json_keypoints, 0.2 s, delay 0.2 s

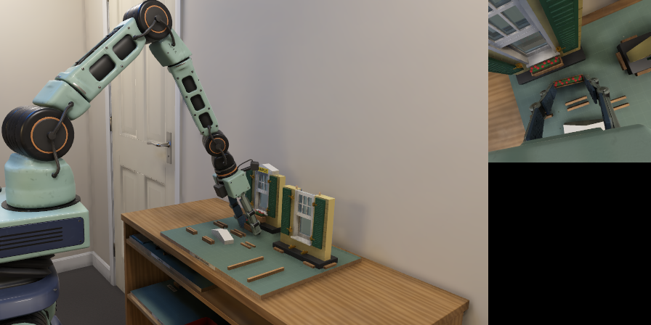R 594 54 37, 42 -2 -91, -3 -100 0, 67. Base. Camera -89 -935 451, 55 82 -18, 83 -55 3
{"arm": {"points": [543.8, 55.9, 145.4, 595.6, 97.6, 36.4, 593.0, 10.5, 36.6]}, "base": [0.0, 0.0, 0.000]}

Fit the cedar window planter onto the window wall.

{"arm": {"points": [538.5, 42.2, 163.6, 590.1, 81.3, 54.6, 588.0, -0.1, 54.9]}, "base": [0.1, 0.0, 0.000]}
